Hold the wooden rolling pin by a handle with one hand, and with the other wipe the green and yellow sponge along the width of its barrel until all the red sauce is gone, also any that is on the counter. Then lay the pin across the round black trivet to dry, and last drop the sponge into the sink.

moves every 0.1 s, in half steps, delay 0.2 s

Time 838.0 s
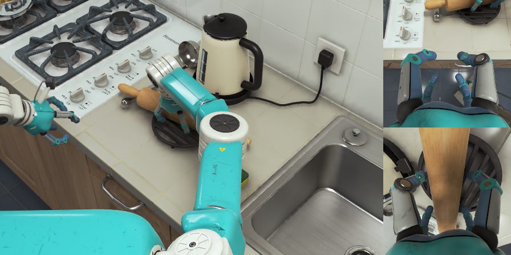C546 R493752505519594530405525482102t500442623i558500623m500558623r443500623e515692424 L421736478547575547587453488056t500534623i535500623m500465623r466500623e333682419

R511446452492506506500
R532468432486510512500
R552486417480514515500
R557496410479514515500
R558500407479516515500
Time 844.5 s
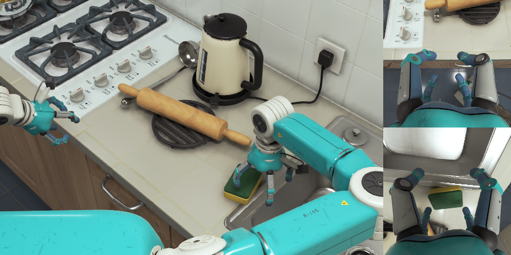C546 R539750445500600499401500485107t500440624i560500624m500560623r439500623e573684382 L421736478547575547587453488056t500534623i535500623m500465623r466500623e333682419

R474514520503486501500
R480508515500490500500
R487504509500492500500
R494500505
hold
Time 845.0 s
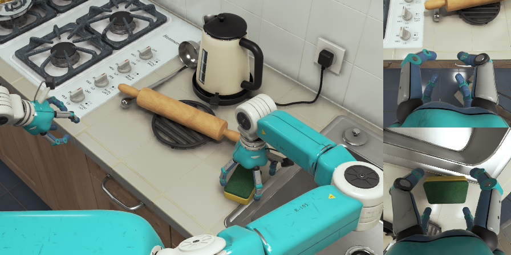C546 R533754450500600499403500474108t500440624i560500624m500561623r439500623e570689388 L421736478547575547587453487056t500534623i535500623m500465623r466500623e333682419

R499498498
hold
hold
hold
R496506502
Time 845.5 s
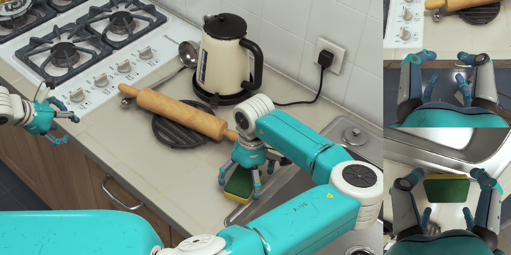C546 R532754451500600500404500473108t500440624i560500624m500561623r439500623e569689389 L421736478547575547587453487056t500534623i535500623m500465623r466500623e333682419

R493516504500498500500
R493524504
R494528501t500505500i497500500m500496500r505500500
R497526499t500506500i496500500
R499520498m500496500r506500501
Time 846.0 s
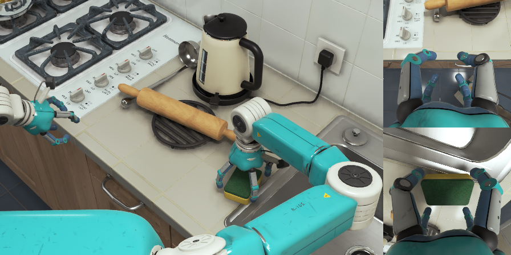C546 R531760452500600500404500472106t500440624i560500624m500560623r440500623e568692390 L421736478547575547587453488056t500534623i535500623m500465623r466500623e333682419

Ri496500500m500497500r503500501
Ri495500500m500495500r506500500
R502498499t500506500i487500500m500487500r514500500
Rt500513499i480500499m500479499r522500498
Rt500514499i480500498m500479498r521500498
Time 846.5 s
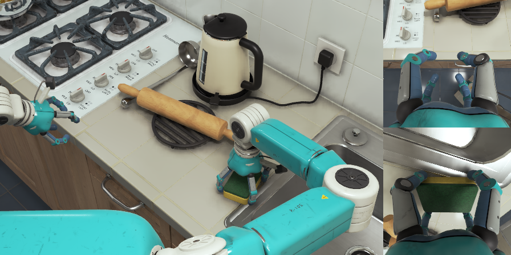C546 R531763452500600500404500472093t500446624i553500624m500553623r448500623e567694391 L421736478547575547587453487056t500534623i535500623m500465623r466500623e333682419

R499496498t500514499i481500498m500481498r519500497
Rt500513499i483500497m500483497r517500497
Rt500513498i483500497m500484497r517500496
Rt500516497i481500496m500482496r519500496
Rt500512498i486500497m500486497r515500497
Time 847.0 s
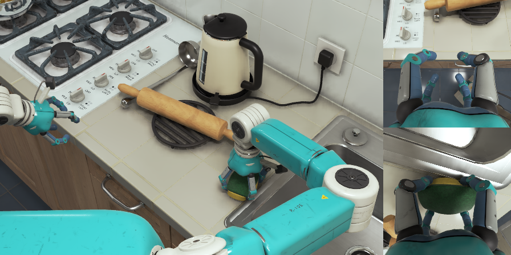C546 R531763452500600500404500472067t500458623i539500623m500538622r462500622e567694391 L421736478547575547587453488056t500534623i535500623m500465623r466500623e333682419

Rt500508499i491500499m500491499r510500499
Rt500506500
R503488496t500504500i495500500m500495500r506500500
R505474493t500504500i496500500m500496500r505500499
R512454489t500503500i497500500m500497500r505500500
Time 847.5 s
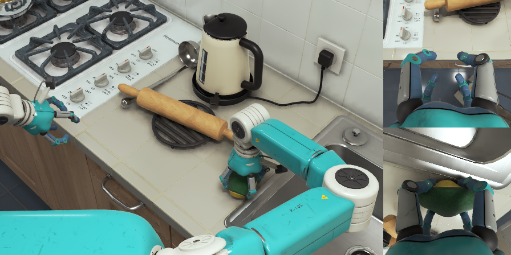C546 R531762451500600500404500472057t500463623i535500623m500534623r466500623e568693390 L421736478547575547587453488056t500534623i535500623m500465623r466500623e333682419

R519432484t500503500i497500500m500497500r504500500
R535426473i497500499m500497499r504500499
R554436461t500503499m500496499
R571460450i496500499m500496499r505500499
R579480444
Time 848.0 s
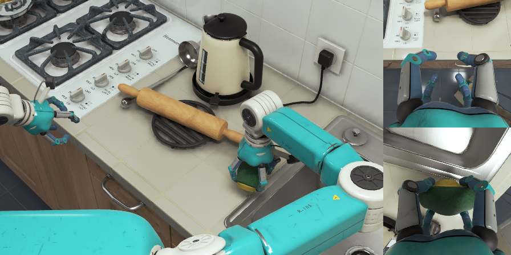C546 R539747446500600500404500472064t500461624i539500623m500539623r462500624e573683382 L421736478547575547587452487056t500534623i535500623m500465623r466500623e333682419

R583496442
R583504442t500504500i495500500r506500499
R576522447
R568544454
R551566465
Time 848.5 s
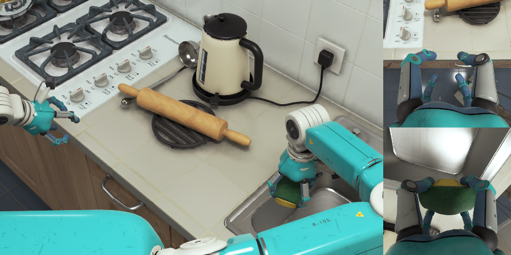C546 R561747431500600500404500472067t500460624i541500624m500540623r461500624e579672364 L421736478547575547587453487056t500534623i535500623m500465623r466500623e333682419

R532582479i494500499r506500499
R517590489
R510586493
R508570494
R504546495
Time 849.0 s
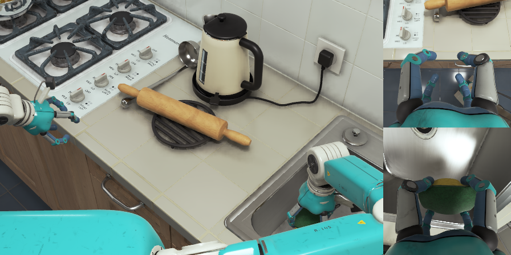C546 R569767425500600499404499472067t500459624i541500624m500540623r460500624e580677362 L421736478547575547587453487056t500534623i535500623m500465623r466500623e333682419

R501524497502500499500t500502500i497500500m500497500r504500500
R501506497t500494500i505500500m500506500r494500500
Rt500486500i513500500m500515500r485500500
Rt500485499i514500499m500515499r484500499
Rt500488499i512500499m500513499r487500499
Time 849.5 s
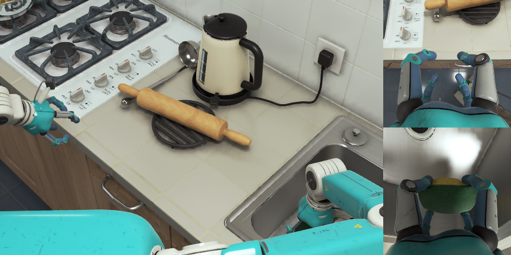C546 R570776424500600500404500472082t500452624i548500624m500547624r453500624e580683364 L421736478547575547587453487056t500534623i535500623m500465623r466500623e333682419

Rt500494499
Rt500499500i503500500m500503500r498500500
Ri499500500m500499500
Ri499500500r501500500
hold
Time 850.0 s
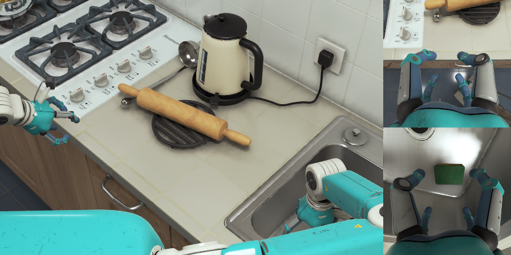C546 R570776424500600500404500472104t500442623i559500623m500559623r441500624e580683364 L421736478547575547587453487056t500534623i535500623m500465623r466500623e333682419

hold
R498484496t500497500i503500500m500503500r497500500
R495468494
R491444487i502500500
R486424482
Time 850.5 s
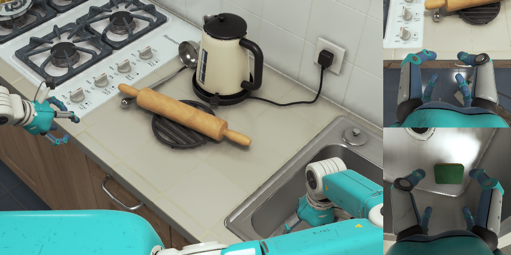C546 R569773424500600500404500472106t500440623i560500623m500560623r440500624e580681363 L421736478547575547587453487056t500534623i535500623m500465623r466500623e333682419

R485410480
R485406480
R485410480
R486418482
R489438488
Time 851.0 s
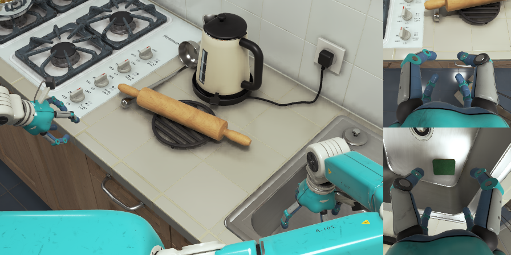C546 R566750420500600501404500472108t500439623i560500623m500561623r439500624e579665355 L421736478547575547587453487056t500534623i535500623m500465623r466500623e333682419

R494460492
R497480495
hold
hold
hold
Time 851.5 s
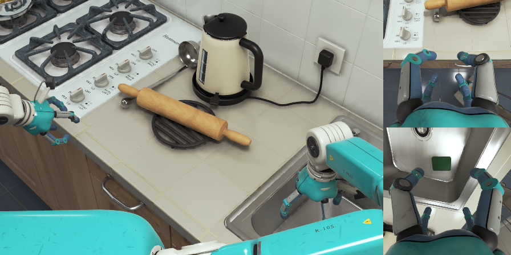C546 R564741418500600500404500472108t500439623i560500623m500561623r439500624e578659352 L421736478547575547587453487056t500534623i535500623m500465623r466500623e333682419

hold
hold
R500498500
hold
R502498499
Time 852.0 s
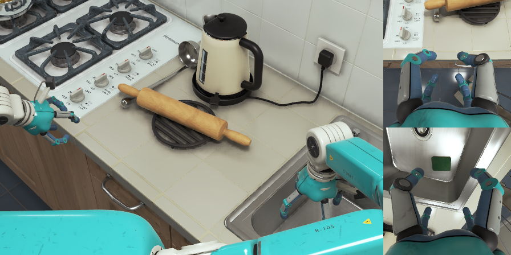C546 R564741418500600500404500472108t500439623i560500623m500561623r439500624e578659352 L421736478547575547587453487056t500534623i535500623m500465623r466500623e333682419

hold
hold
hold
hold
hold
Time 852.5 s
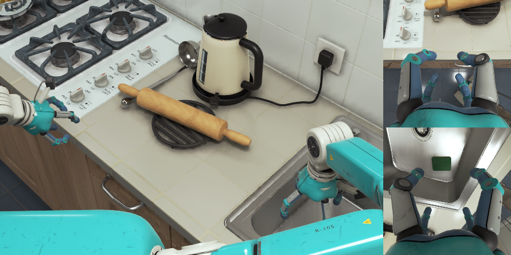C546 R564741418500600500404500472108t500439623i560500623m500561623r439500624e578659352 L421736478547575547587453487056t500534623i535500623m500465623r466500623e333682419

hold
hold
hold
hold
hold
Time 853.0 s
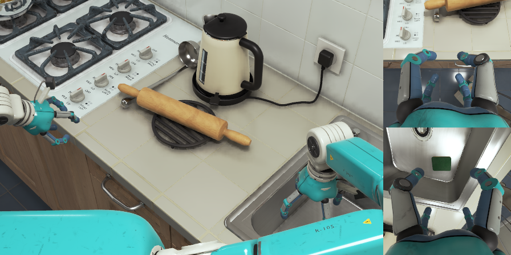C546 R564741418500600500404500472108t500439623i560500623m500561623r439500624e578659352 L421736478547575547587453487056t500534623i535500623m500465623r466500623e333682419

hold
hold
hold
hold
hold
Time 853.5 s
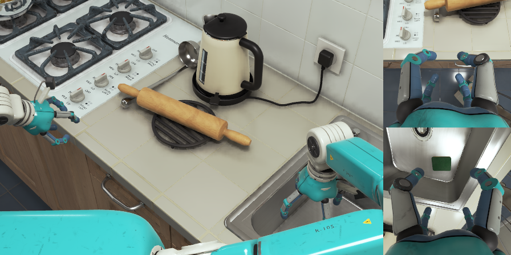C546 R564741418500600500404500472108t500439623i560500623m500561623r439500624e578659352 L421736478547575547587453487056t500534623i535500623m500465623r466500623e333682419

done
